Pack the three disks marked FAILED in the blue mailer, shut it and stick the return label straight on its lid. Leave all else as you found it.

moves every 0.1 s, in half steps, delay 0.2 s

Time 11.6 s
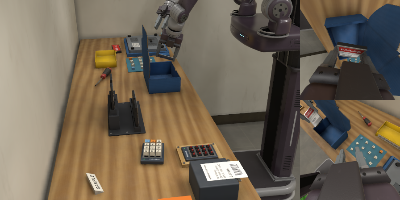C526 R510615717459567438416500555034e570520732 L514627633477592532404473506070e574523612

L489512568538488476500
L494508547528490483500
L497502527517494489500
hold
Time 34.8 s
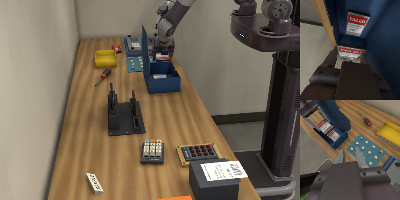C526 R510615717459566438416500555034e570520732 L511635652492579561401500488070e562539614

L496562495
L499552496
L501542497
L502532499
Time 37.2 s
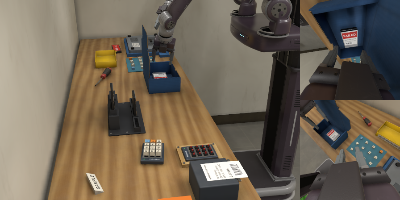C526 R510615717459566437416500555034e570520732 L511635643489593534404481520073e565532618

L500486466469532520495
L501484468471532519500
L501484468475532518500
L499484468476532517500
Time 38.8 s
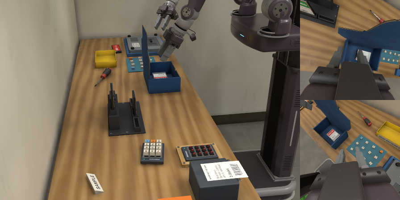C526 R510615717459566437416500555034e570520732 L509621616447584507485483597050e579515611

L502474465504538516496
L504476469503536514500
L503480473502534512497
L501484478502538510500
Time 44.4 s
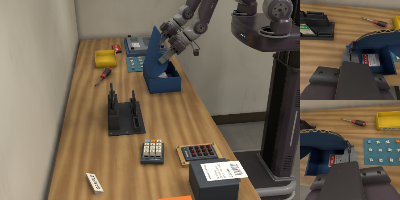C526 R501627674428567483475497597007e587535695 L509627620426567498500503600007e583527617

R519524495489520528500e480532469 L516518513503480531500
R518526498490512531500 L519520510500488536500
R515528501495500534500e471556474 L517522506494500536500e495538517
R515528501499494532500 L515522505491508533500
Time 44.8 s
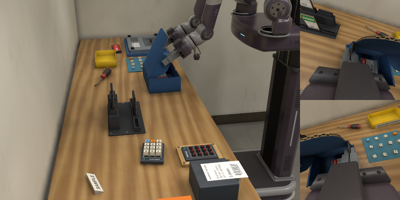C526 R506631673413549494495504600007e584541688 L512631622415551484479495598007e583538626

R513526500501492527500 L512522504489510529500
R509518501503492520500e468544488 L512514504493508522515
Re471520491 L505506502497504510500
hold
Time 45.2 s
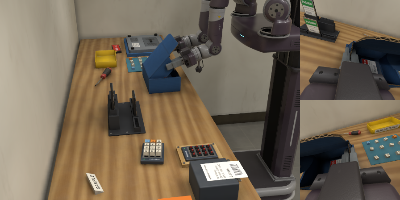C526 R509636674404527491491503600006e578553685 L516636622405529485484497599008e581552628

hold
L509496501500504500500
L522492501500514500500e500492483
L535488498500526500500
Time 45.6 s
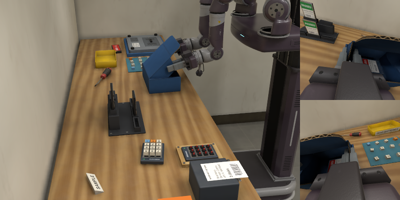C526 R510637674404526490490502599006e577554684 L516636622405526486485497599022e580553628

L545486490500540500500
L546484479501550502500
L537482467503556501500
L527480458503560503500
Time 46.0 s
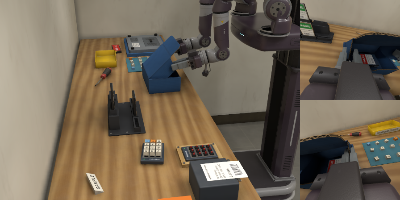C526 R509637674404526490490502599006e577554684 L524634621404527508508498600022e581550613

Re502500499 L522478460499560509500e502494359
L518476472494558517503
L508474493491554527500
L499474509489548534500
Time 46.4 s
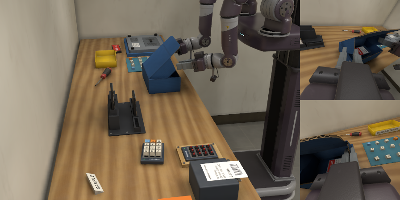C526 R509637674404526490490502599006e577553684 L529630614413524544545499589022e582548590

L495472517488546538500
L494470519489544540504
L495472517489544540500
L497474516489544540503
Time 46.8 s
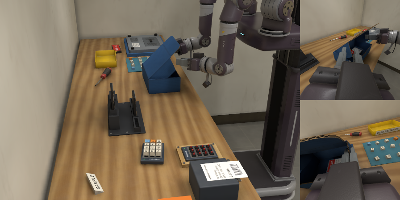C526 R509637674404526490490502599006e577553684 L529625614432511572573520566025e581552580

L497474516489544540500
L499474515491542539500
L498478513492540537500
L498480511490534531503
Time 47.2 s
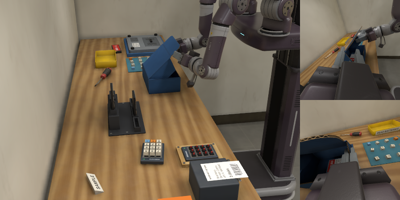C526 R510637674404526490490502599006e577553684 L528619618458501591580548536032e577556579

L501484508494526524500
L500490506497518516500
L501496504498508507500
hold
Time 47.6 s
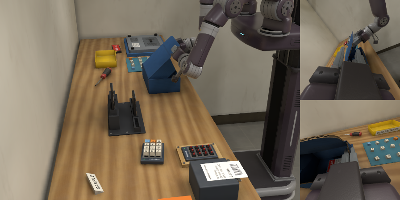C526 R510637674404526490490502599006e577553684 L528615620486500599571569511035e571560581

hold
L501498502
hold
hold
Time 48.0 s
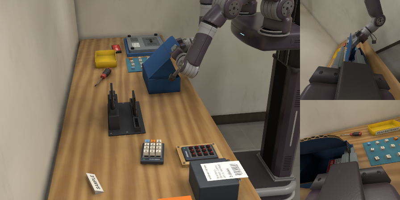C526 R510637674404526490490502599006e577553684 L527615620487500599571570509035e571560581

L501498504
hold
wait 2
L500500517499498504500
L497502533498498507500
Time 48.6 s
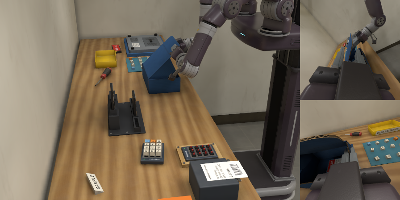C526 R509637674404526490490502599006e577553684 L527614621487500599571570509035e571560581

L497502537498498507500
L497500533500498506500
L499500522
L501500508498500501465
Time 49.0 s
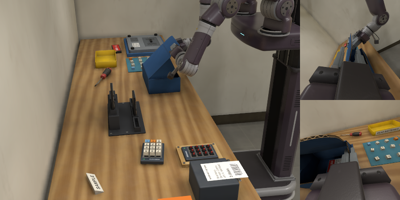C526 R509637674404526490490502599006e577553684 L527615627486500599567573510035e570559584

R502500499
L503498501500500500500
hold
R503500501500500500515
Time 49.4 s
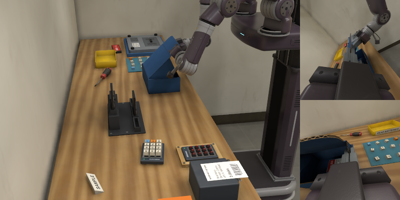C526 R509637674404526490490502599006e577553684 L526615629486500599567574509002e570559586

hold
hold
L503498501
R503496503499498503500
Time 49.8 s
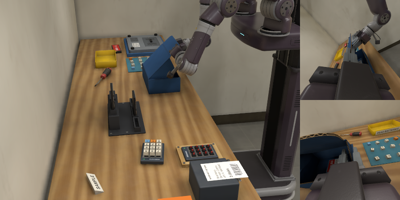C526 R509637674404526490490502599021e577553684 L526615629486500599567574509002e570559586

R517494505499488503500
R533490509500476500500
R541486519500464500500
R543484529500452500500 L503498501501500502500
R530482542498444501500 L505502502500500511500
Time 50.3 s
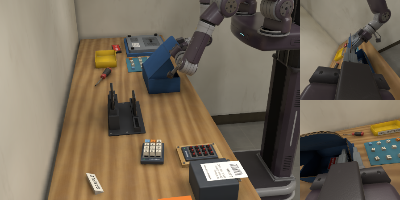C526 R514636675406526478477502597021e577551693 L526615629486500599567574509002e570559586

R519482551500440500505 L508508504497500522500
R512482545506440500500 L511514502494500536500
R508484533514442497515 L514520503494500547500
R503482514526446495500 L513522502493500551500
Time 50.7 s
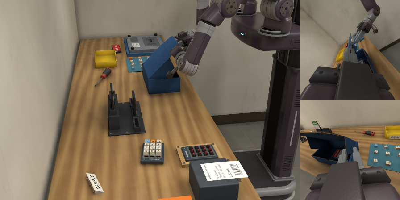C526 R520632684423526442440502580026e575548717 L527616629486500599557582508002e571560586

R496480495536450493512 L511522502493498551500
R495480485542454493500 L509520501494498553500
R494480483542456493511 L508522499494500553500
R495478485540456494500 L506522500492500554500
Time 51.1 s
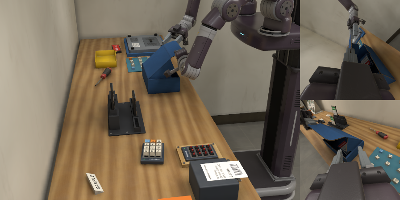C526 R520629686448540424416494554050e574541721 L529621629486500599528596504002e572563586

R493478486540456494512 L504522501492498554500
R495478485540456494500 L502524499494498553500
R496480478540456494508 L497522499494498553500
R501484451537462495500 L496522499494498553500
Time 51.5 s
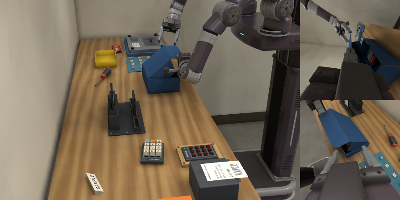C526 R518624682480568430402487515073e570527713 L531627629486501599483598497002e573570586

R507492421528472496500 L496522499494498553500
R515500401515484499500 L495520498494500553500
R519506393504494499500 L493518498494500553500
R522510392 L491516499493498551500
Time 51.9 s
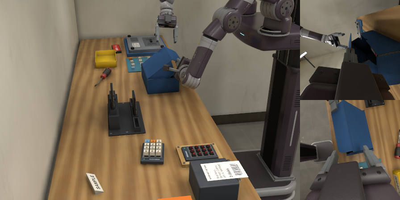C526 R517622672498583445401490489081e568523704 L530631629486501599450586492002e574575587

R520512397 L491514499494498549500
R516518415 L493512498497498539500
R512524434 L496508499499498526500
R511526454 L496502501500500513500
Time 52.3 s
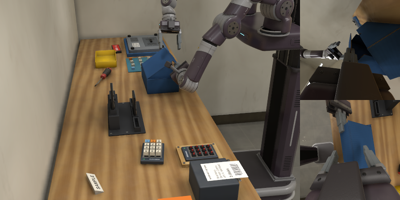C526 R521624648500585447401491486081e568524691 L528635629486501599421560488002e574581587

R508524469
R505514485 L503496501501500504500
hold
hold
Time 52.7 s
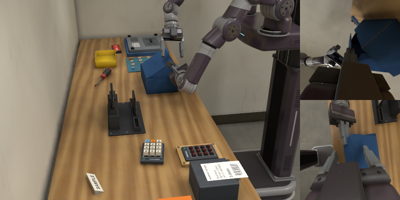C526 R522630636500585447401491486081e567529683 L526637629486501599415551487002e574583587

hold
hold
hold
R501498504
hold
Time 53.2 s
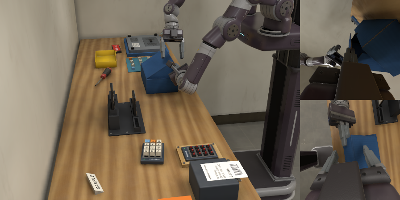C526 R522630636500584446401491486081e567529683 L527637629486501599415551487002e574582587

hold
hold
L505494502505500492500
L510490503507500478500
L517486505510500462500
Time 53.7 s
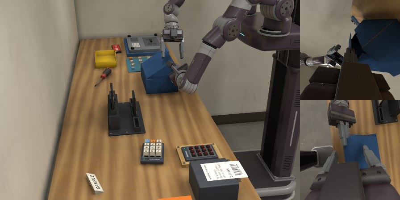C526 R522630636500584446401491486081e567529684 L527637629486501599415552487002e574582587

L519484506513502453510
L518480504513502448506
L515480501511500449506
L513486489507500461500
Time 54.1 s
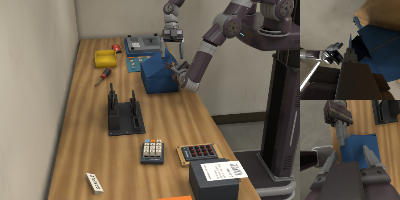C526 R522630636500584446401491486081e567529684 L530634629486500599435576491012e574578587

R501500502500500500497 L511492472503502478510
R497500499501500497500 L508494452
R497502497501502496500 L502498442497502503495
R494504496501502496500 L479504448483508519500
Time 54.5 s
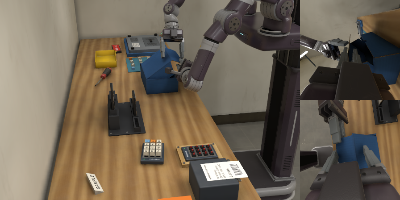C526 R522630636500584446401491486081e567529684 L532632626486499599456590494017e574575584

R495504498501502496500 L456508461470512534496
L445510467465514543500
L442512470463514543500
L442510474463514543500e475496501
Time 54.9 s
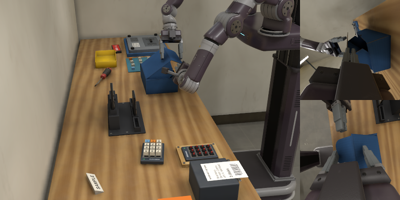C526 R521631635503585447401495487078e565531683 L526633614491512599441579485007e572577579

Re503502501 L441510479461514544493e472490504
L441512490462512542500e476488511
L440510499463512543500e474482516
Re498500501 L440512509463514543500e477480523
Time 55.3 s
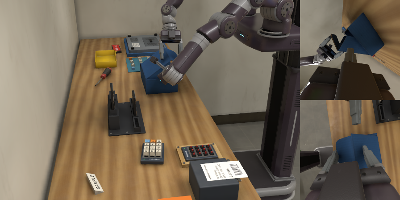C526 R521631635503585447401495487078e565531683 L514636608494534594419554475000e568577579

L440512516462514542500
L439512520462512542500e482478532
L437512521463512543500e485480535
L436514523463514543500
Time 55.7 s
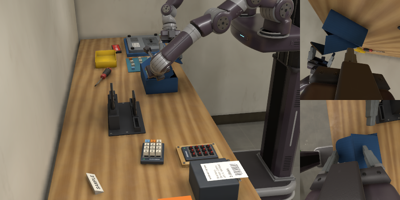C526 R521631635503585447401495487078e565531683 L498639610488559580404513476000e562572586

L440518528466512540500e488496538
L456526542476508528500e486500537
L477534553488502513500
L490538555
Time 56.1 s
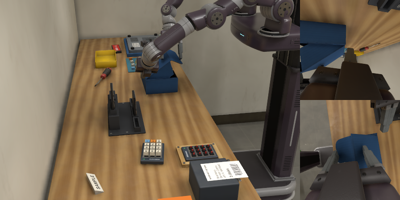C526 R521631635503585447401495487078e565531683 L486642614476571566403481485000e560571592

R500498500501500502494 L501534549
R500502500500500511500 L516524532
R497504499497500520493 L526514518
R497506499495500532500e520500501 L520506508
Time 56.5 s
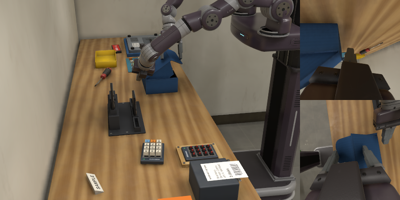C526 R521631635501585447401494487072e566530683 L483650626473573562404475488000e559574599

R496510499495500538492
R492512501494500541500 L507502502
R492510501494500543491
R492508501494500543500 L504502501500500500500
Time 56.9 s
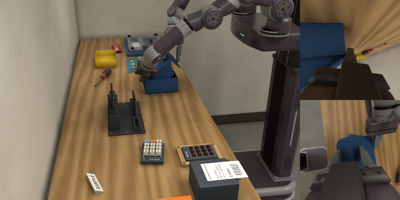C526 R520633635481581444405470488057e573532684 L485651627472573562404475487000e559573600

R492508501495500540496
R494508500495500534500
R494504500496502525500
R496502499498502513500
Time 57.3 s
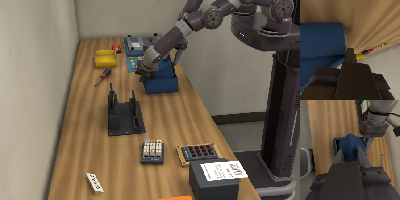C526 R518635635461571441417445489045e582540687 L485651627472573562404474487000e559574600

R497500499
hold
hold
R500506500497498510497
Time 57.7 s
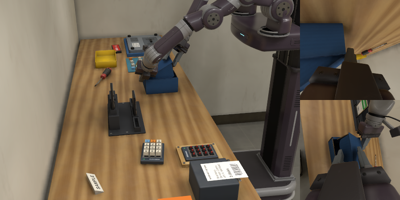C526 R518636635453565441423436490045e584542687 L485652627472573562404474487000e559574600

R502514499497498516500
R504516501499500504500
R507516502502500489500
R508512499505500473500
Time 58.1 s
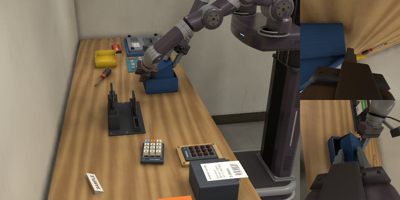C526 R518637635450562440427432490042e584544687 L485652627472573562404474487000e559574600

R508506499505500462500 L506498500
R506502500506500457500 L506486487
R508504499506500457507 L506470475
R511506500506500459500 L507454461507492495500
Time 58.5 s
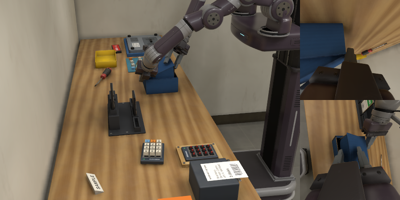C526 R520640635461571441417446489043e577540684 L485651627472573562404474487000e560573600

R513510502506498459512 L510448456512484491510
R515516501506498464500 L515460465520474484507
R514522503504500469514 L518474479527464480500
R510522503502500476500 L520480484529460479505
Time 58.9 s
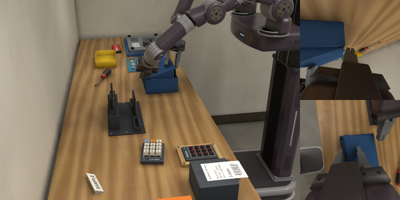C526 R521641635484582444405473487042e565533681 L486643619470571564404478480010e561566595

R508522504502500482500 L518482485529460479507
R505520502503500486500 L518482485529458479500
R505516502502500489500 L517482483529460479500
R503508503502500493500 L518484485525466482500
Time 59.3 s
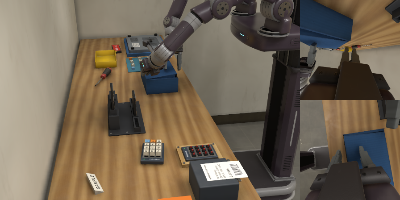C526 R522646636501584446401492487056e557538679 L490638614460561568415503447011e567560590

R503500503 L514486486520470484505
R503484509 L514486486520468484500
R501464519500500500495 L516486486524466483504
R494448536498500501500 L517484483525462482500
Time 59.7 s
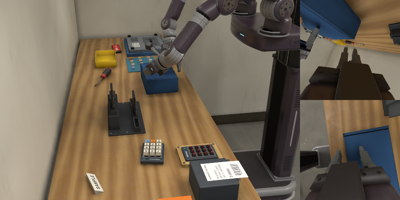C526 R523647636504585447401497487056e556538680 L493635610450555567434525429016e571555589

R488442553497500499489 L518484481523460481500
R480450573495500498500 L517484481522464484500
R474460586492500496490 L514486486520468486505
R472464591492498496500 L515488484520468484500
